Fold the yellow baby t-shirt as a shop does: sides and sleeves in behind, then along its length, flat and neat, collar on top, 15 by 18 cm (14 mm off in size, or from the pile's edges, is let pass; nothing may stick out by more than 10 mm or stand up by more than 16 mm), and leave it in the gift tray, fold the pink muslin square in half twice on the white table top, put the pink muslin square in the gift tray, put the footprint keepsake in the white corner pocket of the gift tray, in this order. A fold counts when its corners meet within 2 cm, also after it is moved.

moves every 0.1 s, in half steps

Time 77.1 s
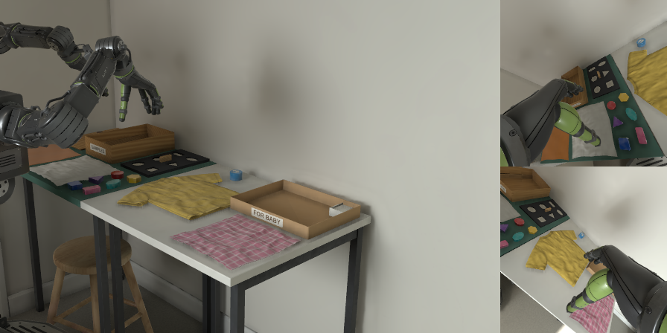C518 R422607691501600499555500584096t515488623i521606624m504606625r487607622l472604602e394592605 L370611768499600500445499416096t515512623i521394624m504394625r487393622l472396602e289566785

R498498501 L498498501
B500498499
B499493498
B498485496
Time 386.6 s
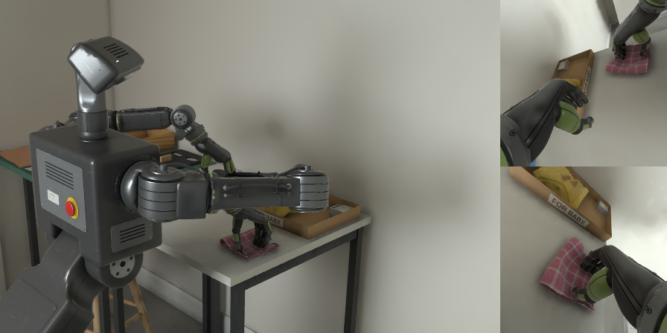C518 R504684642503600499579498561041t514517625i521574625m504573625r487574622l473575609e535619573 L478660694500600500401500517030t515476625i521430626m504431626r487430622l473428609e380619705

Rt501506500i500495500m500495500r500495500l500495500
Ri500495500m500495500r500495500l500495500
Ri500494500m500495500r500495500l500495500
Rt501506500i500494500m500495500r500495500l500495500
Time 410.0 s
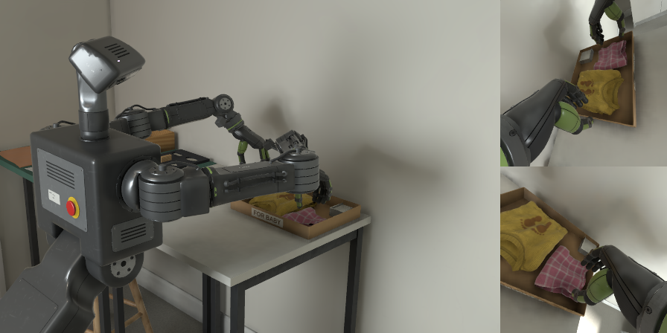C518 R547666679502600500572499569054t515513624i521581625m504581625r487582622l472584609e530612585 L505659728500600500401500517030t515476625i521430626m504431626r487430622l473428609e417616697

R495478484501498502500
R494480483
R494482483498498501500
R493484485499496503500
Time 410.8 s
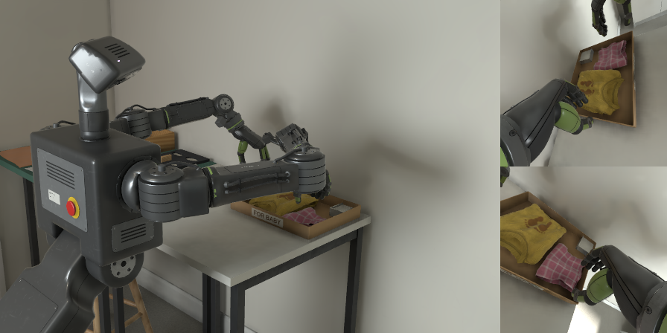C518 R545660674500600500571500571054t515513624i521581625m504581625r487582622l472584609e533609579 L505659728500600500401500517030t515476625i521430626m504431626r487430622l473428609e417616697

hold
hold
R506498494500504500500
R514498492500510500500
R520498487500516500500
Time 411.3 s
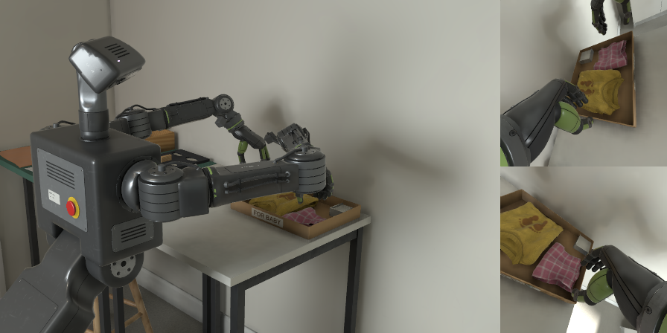C518 R548660673500600500574500567054t515513624i521581625m504581625r487582622l472584609e533609579 L505659728500600500401500517030t515476625i521430626m504431626r487430622l473428609e417616697

R520500487500518500500
R524500485500518500500
R527500486500520500500
R528500485500522500500
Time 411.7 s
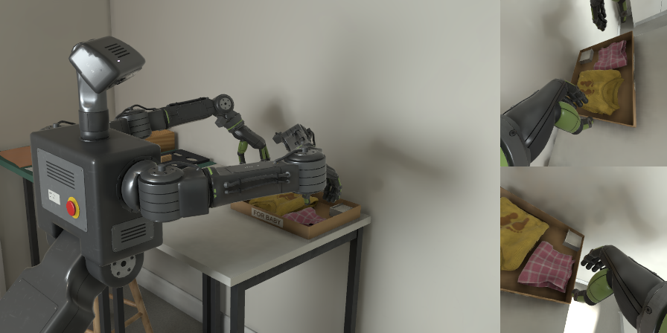C518 R553661670500600500583500555054t515513624i521581625m504581625r487582622l472584609e533610578 L505659728500600500401500517030t515476625i521430626m504431626r487430622l473428609e417616697

R526502484500522500500e498494504
R528502485499524498500
R530500484499524498500
R530502484498524501500
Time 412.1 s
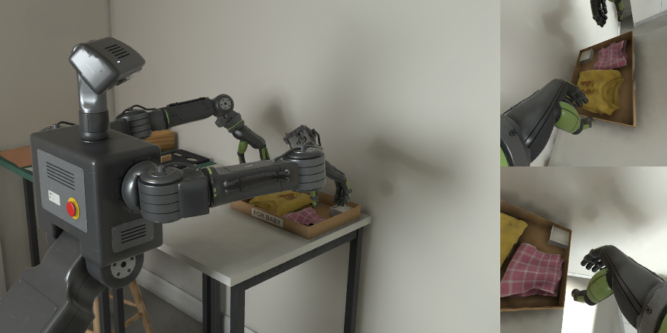C518 R560661667500600500592500540054t515513624i521581625m504581625r487582622l472584609e532609579 L505659728500600500401500517030t515476625i521430626m504431626r487430622l473428609e417617697

R530504484498526501500
R530504484500526500500
R530506484500526500500
R530506484500526500500
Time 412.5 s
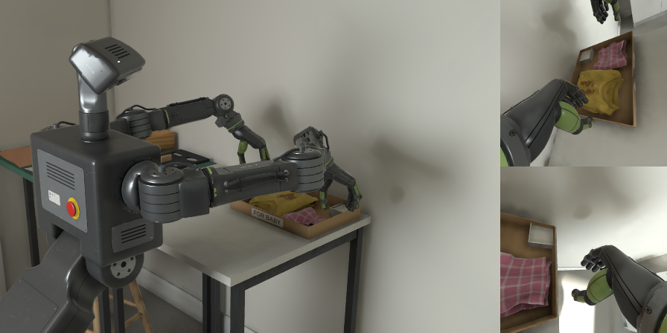C518 R567663663500600500598500521054t515513624i521581625m504581625r487582622l472584609e532610581 L505659728500600500401500517030t515476625i521430626m504431626r487430622l473428609e417617697

R530508484500524500500
R530510484499524498500
R527510483499524498500
R524512485500524500500
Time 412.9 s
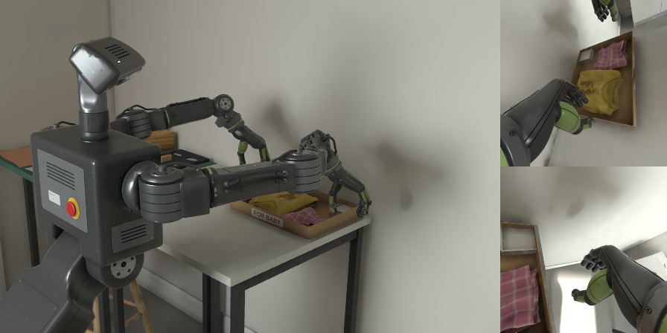C518 R574665660500600500600500502054t515513624i521581625m504581625r487582622l472584609e531612584 L505659728500600500401500517030t515476625i521430626m504431626r487430622l473428609e417617697

R525514487500524500500
R525514487500522500500
R522512486500520500500
R520512487500518500500
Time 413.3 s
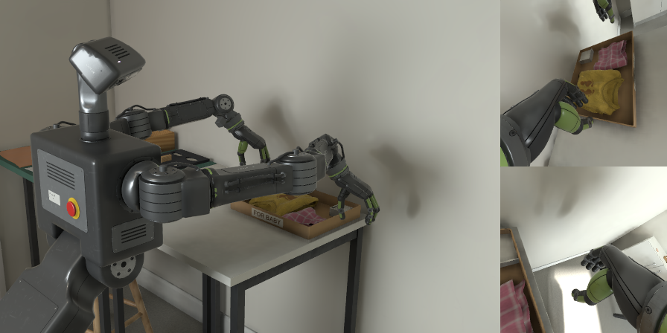C518 R579669658500600500599500486054t515513624i521581625m504581625r487582622l472584609e529614587 L505659728500600500401500517030t515476625i521430626m504431626r487430622l473428609e417617697

R519512488500518500500
R517510489499516498500
R514508492499512498500
R507504493500508500500
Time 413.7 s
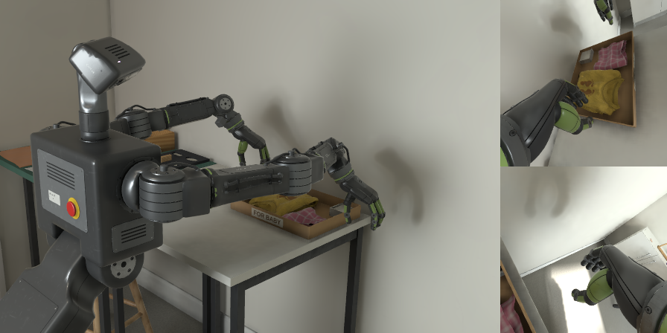C518 R583671656500600500597500475054t515513624i521581625m504581625r487582622l472584609e526616591 L505659728500600500401500517030t515476625i521430626m504431626r487430622l473428609e417617697

hold
hold
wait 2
B501500496
B502501485
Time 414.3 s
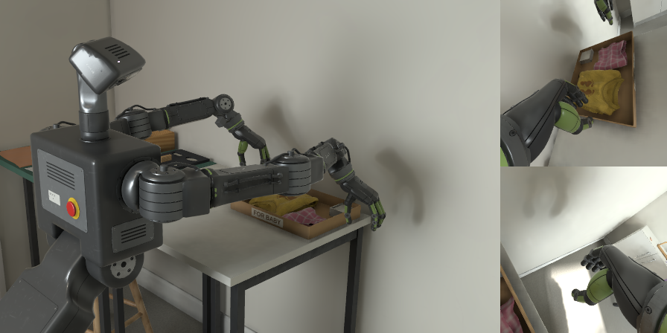C518 R583671655500600500597500474054t515513624i521581625m504581625r487582622l472584609e526616592 L505659728500600500401500517030t515476625i521430626m504431626r487430622l473428609e417617697

B505503470
B507504455
B509504443
B510505435
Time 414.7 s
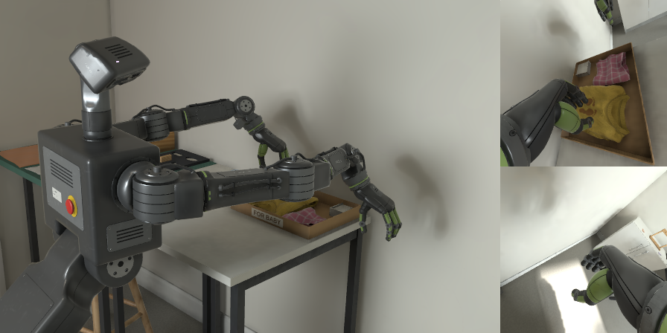C518 R592671637500600500593500462054t515513624i521581625m504581625r487582622l472584609e527616581 L524659718500600500404500529030t515476625i521430626m504431626r487430622l473428609e433617699

B511505431
B512505430
B511505434
B509505442
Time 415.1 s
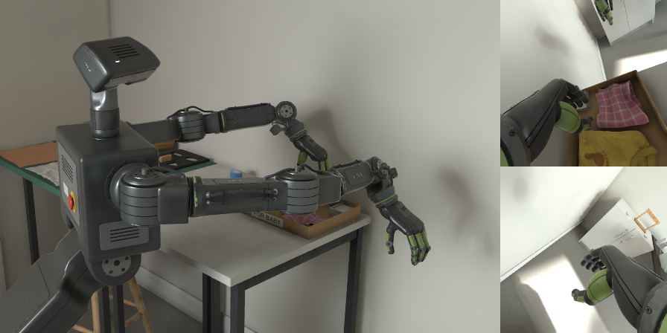C518 R603671603500600500583500444054t515513624i521581625m504581625r487582622l472584609e527616562 L553659697499600500413500548030t515476625i521430626m504431626r487430622l473428609e460617697

B507504453
B505503466
B503501481
hold
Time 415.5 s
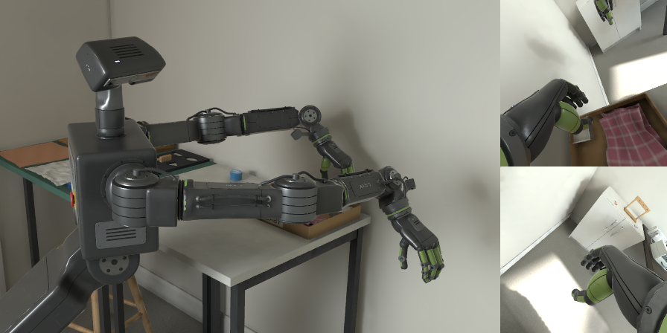C518 R605671585500600500576500435054t515513624i521581625m504581625r487582622l472584609e525616552 L565659683499600500418499558030t515476625i521430626m504431626r487430622l473428609e473616694

hold
hold
hold
hold
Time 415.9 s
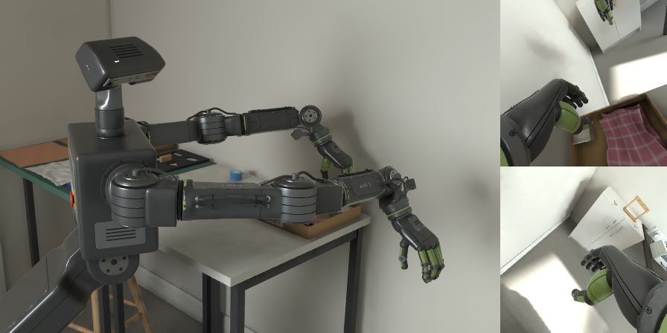C518 R605671585500600500576500435054t515513624i521581625m504581625r487582622l472584609e525616552 L565659684500600500418500558030t515476625i521430626m504431626r487430622l473428609e473617694

hold
L492498495501494502500t500511500i500489500m500489500r500489500l500489500
L488496491501486502500t500523500i500477500m500477500r500479500l499478498
L485496491501484502500t500530500i500473500m500476501r501476501l499474495
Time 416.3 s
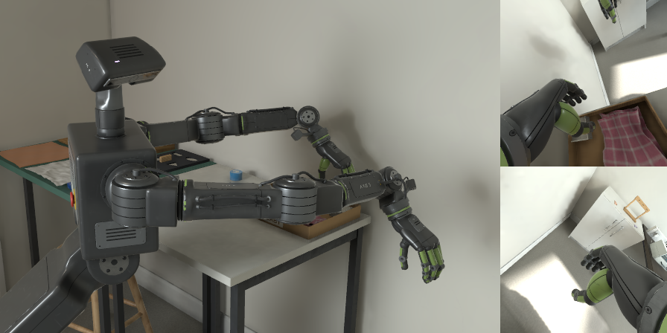C518 R605671585500600500576500435054t515513624i521581625m504581625r487582622l472584609e525616552 L564659683499600501415499552062t515491625i521414626m504414626r487415622l472411609e471617696

L484498489501482502500t500522499m500479499r500483500l500482495
L485498488501482502500i500491500m500488499r500487499
L485498488502482503500i500496499
L484500486502480503500
